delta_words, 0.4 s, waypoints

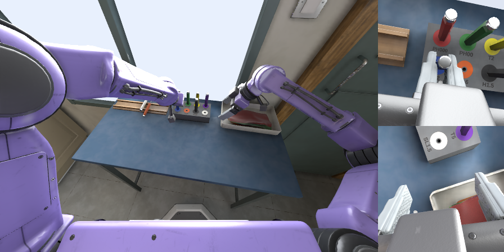R 163 408 420, -44 87 23, 32 -9 94, 93. L -60 426 478, 10 79 61, 99 0 -17, 15. Base. Head 0 52. Camera 518, 0 79 62, 100 0 0

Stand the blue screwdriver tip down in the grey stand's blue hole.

R right 0 L right 0 open 11 B500500500 E499501
